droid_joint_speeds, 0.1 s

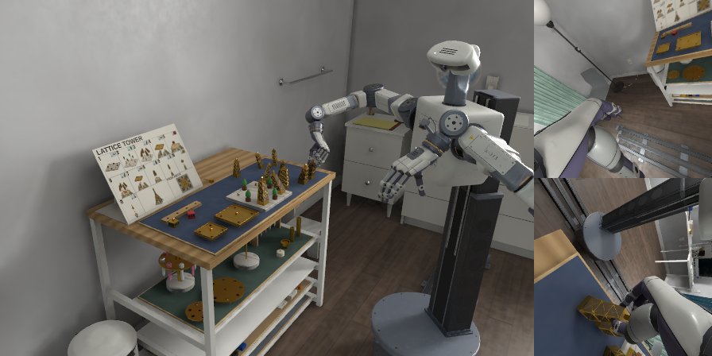R joints 57 90 -68 105 121 -71 -142, 422 -405 90, 53 18 -83, -68 68 -29, 8, tips 15 30 124, 16 63 126, 6 44 71, -10 40 64, -21 39 57. L joints 19 82 16 131 83 -94 39, 406 363 299, 0 0 -100, -100 0 0, 96, tips 15 12 123, 21 -106 124, 4 -106 125, -13 -107 122, -28 -104 102. Torso joints 656. Base. Camera 975 1350 806, -18 -90 -40, -98 19 1

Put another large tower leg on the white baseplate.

[0.13, 0.04, 0.16, 0.06, 0.04, -0.22, 0.17, 1.00, 0.000, 0.000, 0.000, -0.006, -0.008, -0.011, 0.000, 0.000, -0.011, 0.000, -0.001, -0.010, 0.005, -0.004, -0.014, -0.01, -0.02, 0.02, 0.00, -0.01, -0.02, -0.01, 0.00, 0.000, 0.000, 0.000, 0.000, 0.000, 0.000, 0.000, 0.000, 0.000, 0.000, 0.000, 0.000, 0.000, 0.000, 0.000, 0.000, 0.000, 0.000, 0.00]
